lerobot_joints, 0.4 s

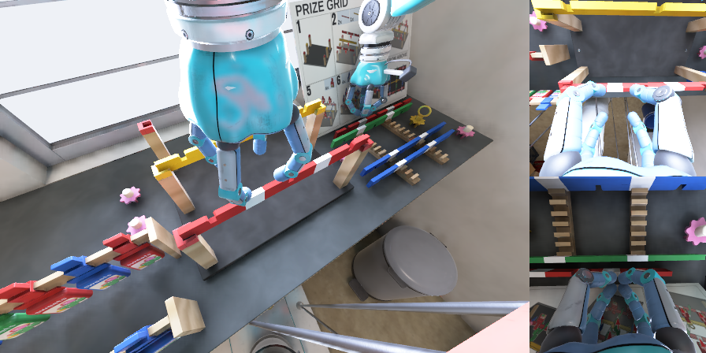R joints 67 44 -108 45 -64 67 132, 475 -433 800, -28 -3 -96, 54 82 -19, 8, tips 0 -11 120, 10 0 118, 0 10 118, -11 0 119. L joints 69 8 -74 106 -113 95 73, 273 -57 956, 1 -4 -100, 83 -55 4, 48, tips 0 31 123, 31 0 123, 0 -31 123, -31 0 123. Torso joints 535. Base. Head -20 54. Camera 145 -25 1119, 55 -20 -81, -34 -94 0
{"right_j1.pos": 66.6, "right_j2.pos": 44.5, "right_j3.pos": -108.2, "right_j4.pos": 45.4, "right_j5.pos": -64.1, "right_j6.pos": 66.7, "right_j7.pos": 131.7, "right_grip.pos": 6, "right_thumb_x.pos": 0.0, "right_thumb_y.pos": -11.4, "right_thumb_z.pos": 119.7, "right_index_x.pos": 10.2, "right_index_y.pos": 0.0, "right_index_z.pos": 118.3, "right_middle_x.pos": 0.0, "right_middle_y.pos": 10.1, "right_middle_z.pos": 118.5, "right_ring_x.pos": -10.8, "right_ring_y.pos": 0.0, "right_ring_z.pos": 118.6, "left_j1.pos": 69.0, "left_j2.pos": 8.0, "left_j3.pos": -73.6, "left_j4.pos": 105.6, "left_j5.pos": -113.3, "left_j6.pos": 95.2, "left_j7.pos": 73.0, "left_grip.pos": 38, "left_thumb_x.pos": 0.0, "left_thumb_y.pos": 31.0, "left_thumb_z.pos": 123.0, "left_index_x.pos": 30.7, "left_index_y.pos": 0.0, "left_index_z.pos": 123.0, "left_middle_x.pos": 0.0, "left_middle_y.pos": -30.9, "left_middle_z.pos": 123.2, "left_ring_x.pos": -30.6, "left_ring_y.pos": 0.0, "left_ring_z.pos": 123.2, "t1.pos": 534.7, "forward.pos": 0.0, "left.pos": 0.0, "turn_left.pos": 0.0, "pan.pos": -20.1, "tilt.pos": 53.9}

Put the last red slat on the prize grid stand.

{"right_j1.pos": 65.3, "right_j2.pos": 43.4, "right_j3.pos": -108.0, "right_j4.pos": 43.6, "right_j5.pos": -64.1, "right_j6.pos": 65.8, "right_j7.pos": 131.0, "right_grip.pos": 18, "right_thumb_x.pos": 0.0, "right_thumb_y.pos": -18.0, "right_thumb_z.pos": 123.3, "right_index_x.pos": 17.5, "right_index_y.pos": 0.0, "right_index_z.pos": 123.1, "right_middle_x.pos": 0.0, "right_middle_y.pos": 18.4, "right_middle_z.pos": 123.2, "right_ring_x.pos": -18.3, "right_ring_y.pos": 0.0, "right_ring_z.pos": 123.4, "left_j1.pos": 69.0, "left_j2.pos": 8.0, "left_j3.pos": -73.6, "left_j4.pos": 105.6, "left_j5.pos": -113.3, "left_j6.pos": 95.2, "left_j7.pos": 73.0, "left_grip.pos": 38, "left_thumb_x.pos": 0.0, "left_thumb_y.pos": 30.5, "left_thumb_z.pos": 123.0, "left_index_x.pos": 30.9, "left_index_y.pos": 0.0, "left_index_z.pos": 122.9, "left_middle_x.pos": 0.0, "left_middle_y.pos": -31.0, "left_middle_z.pos": 123.2, "left_ring_x.pos": -30.7, "left_ring_y.pos": 0.0, "left_ring_z.pos": 123.2, "t1.pos": 534.7, "forward.pos": 0.0, "left.pos": 0.0, "turn_left.pos": 0.0, "pan.pos": -20.1, "tilt.pos": 53.9}
